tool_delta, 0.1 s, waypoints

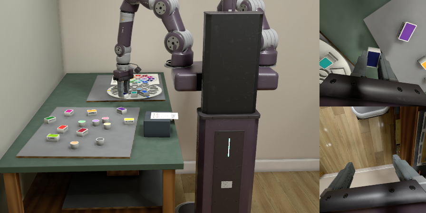R 295 560 2069, 0 100 0, -100 0 -4, 94. L -182 560 1856, -2 100 0, -67 -1 -75, 28. Base. Camera 637, 0 32 95, 100 0 0

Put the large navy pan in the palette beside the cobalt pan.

R500500500500500500500 L492446500501500494496 B500501500
